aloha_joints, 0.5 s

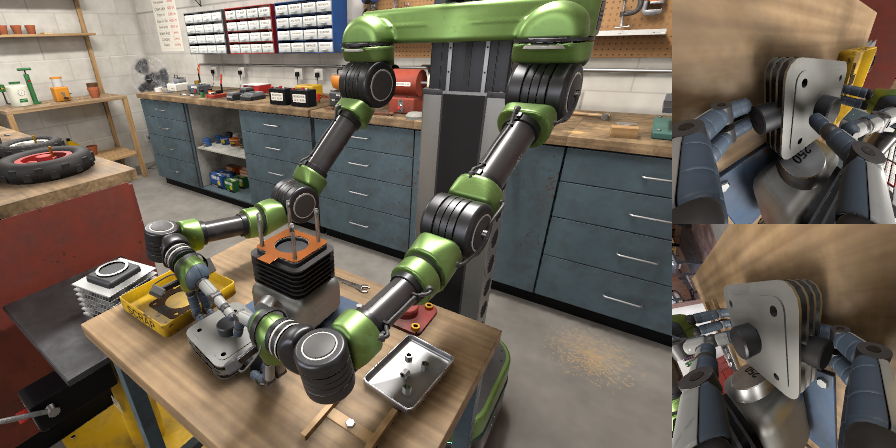R joints 15 38 58 83 -98 96, 696 -175 38, 9 67 -74, -10 -73 -68, 106, tips 0 -86 141, 12 38 146, -12 37 146. L joints -7 54 28 85 -90 82, 710 -69 42, -9 -70 -71, -9 -70 71, 62, tips 0 37 146, 12 -43 144, -12 -42 144. Torso joints 444. Base. Camera 1027 395 549, -71 -56 -44, -61 79 -4
[-0.126, 0.941, 0.494, 1.484, -1.562, 1.430, 0.49, 0.000, 0.037, 0.146, 0.012, -0.043, 0.144, -0.012, -0.042, 0.144, 0.258, 0.668, 1.020, 1.454, -1.710, 1.670, 0.84, 0.000, -0.086, 0.141, 0.012, 0.038, 0.146, -0.012, 0.037, 0.146, 0.444, 0.000, 0.000, 0.000]

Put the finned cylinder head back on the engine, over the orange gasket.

[-0.106, 0.938, 0.503, 1.464, -1.580, 1.431, 0.44, 0.000, 0.037, 0.146, 0.012, -0.036, 0.146, -0.012, -0.035, 0.146, 0.252, 0.667, 1.020, 1.455, -1.705, 1.668, 0.83, 0.000, -0.085, 0.141, 0.012, 0.036, 0.147, -0.012, 0.036, 0.147, 0.444, 0.000, 0.000, 0.000]
